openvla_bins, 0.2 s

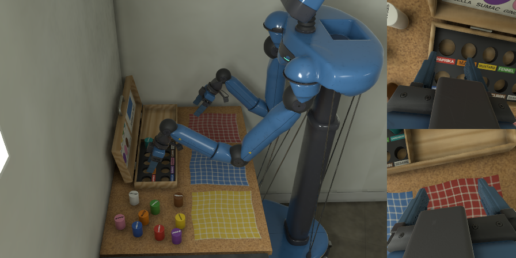R 17 -107 2129, -57 67 48, -3 -60 80, 94. L -188 159 1845, -38 74 56, -3 -61 79, 53. Base. Camera 2154, 1 -80 -60

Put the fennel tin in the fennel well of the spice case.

128 128 128 128 128 128 255 132 148 102 128 128 128 145 128 128 128
